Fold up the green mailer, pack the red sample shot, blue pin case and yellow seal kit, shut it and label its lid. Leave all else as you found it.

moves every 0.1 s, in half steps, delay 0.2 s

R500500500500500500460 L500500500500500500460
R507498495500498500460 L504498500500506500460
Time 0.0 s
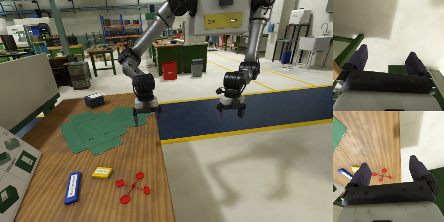C525 R477595425500600500599500516094e448535501 L573600437500600500599500516094e617561505

R517496487500496500460 L513494501500518500460
R528492479500496500460 L528490500500532500500
R538490475500494500460 L540486500500548500460
R546488468500492500460 L548484502500558500460
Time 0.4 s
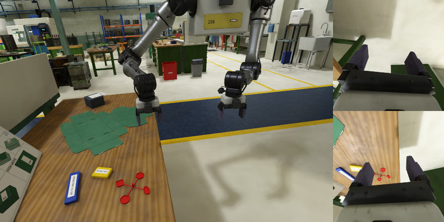C525 R479594423500600500598500518076e449536499 L575599437500600500600500506087e619561505

R553488464500490500460 L552482502500564500460
R558486460500488500460 L555480503500566500460
R561484456500488500460 L556480503502566499460
R563484456500488500464 L555480503502566499460
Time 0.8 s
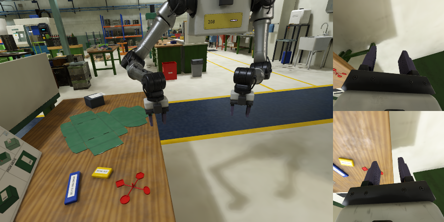C525 R490592416500600500597500524040e455539491 L585596437500600499593500462051e632562502

R563484456500488500500 L554480501500566500462
R563484456500488500500 L555480503500566500500
R563484458500488500500 L555480503500568500500
R563484458500490500500 L554480501500568500500
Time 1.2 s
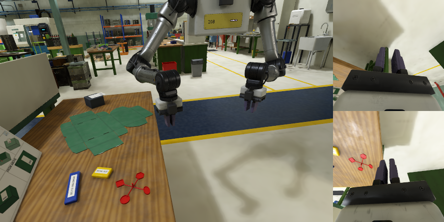C525 R503588406500600500594500533004e464542480 L597591438500600500563499422015e649559499

R563484456499490498500 L552482502502566499500
R563484456499488498500 L553480504502566499500
R563484456500488500500 L554480501501566502500
R563484456500488500500 L554480501501566502500
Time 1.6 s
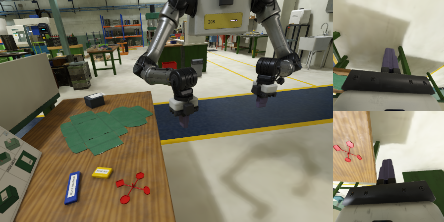C525 R517585397500600500591500541000e474543468 L609587439501600500516500401000e665553495

R563482456500488500500 L556480503500568500500
R559484459500488500500 L555480503500568500500
R558484460498490501500 L555480503500566500500
R553486464498490501500 L552482502502564499500
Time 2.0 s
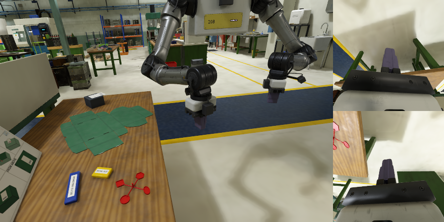C525 R531581387500600501587500549000e486542457 L621582439500600500465500406000e680544494

R546488468500490500500 L548482502500560500500
R537490474500492500500 L539484503500550500500
R530492478 L529490502500536500500
R519496487500498500500 L515494501500520500500
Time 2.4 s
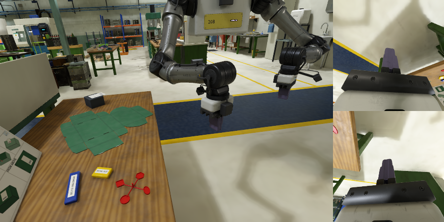C525 R541578379500600500583500556000e497538448 L632578439500600500427500432000e692535494

R507498495 L504498500500508500500
L500500500
hold
hold
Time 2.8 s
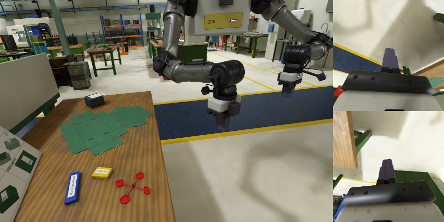C525 R545577376500600500582500557000e502536445 L635577440500600500418500443000e696531494

B500500501
B500500505
B500500510
B500499514
B500499519
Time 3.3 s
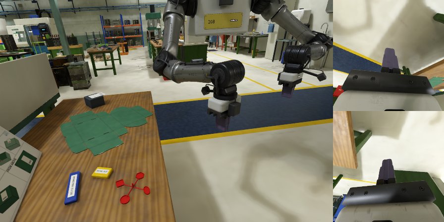C525 R546577376500600500582500558000e502536445 L635577440500600500418500442000e696531495

B500499524
B500499528
B500499533
B500498537
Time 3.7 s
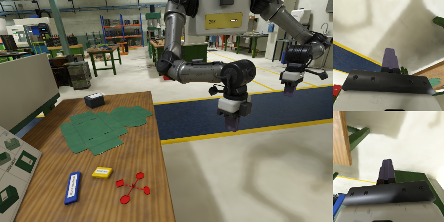C525 R554577375500600500578500562000e507536441 L640577443500600500422500438000e698531502

B500498541
B499498546
B499498550
B500497554
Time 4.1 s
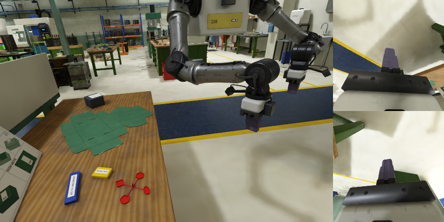C525 R571577374500600500571500570000e516536434 L649577451500600500429500429000e700531516

B499496557
B499496560
B499496564
B498496567
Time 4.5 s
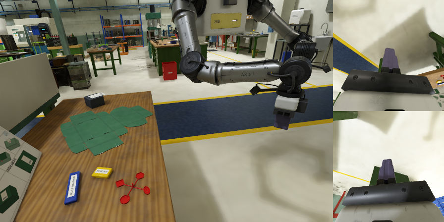C525 R596577375500600500559500581000e532536426 L660577464500600500442500419000e699531536

B498496570
B497495573
B497495575
B497495577
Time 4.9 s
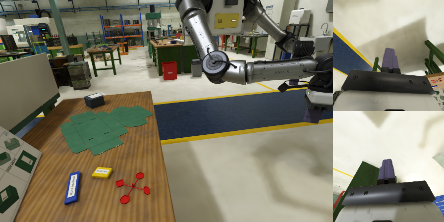C525 R625577383499600500541500591000e552536420 L669577484500600500459500409000e693531562

B496495579
B495494581
B494494583
B494495584
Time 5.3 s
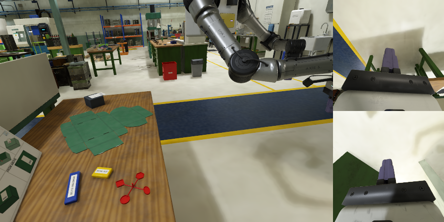C525 R655577400500600500518500598000e576536419 L675577508500600500482500402000e680531590

B494496585
B494496585
B493495586
B492496586
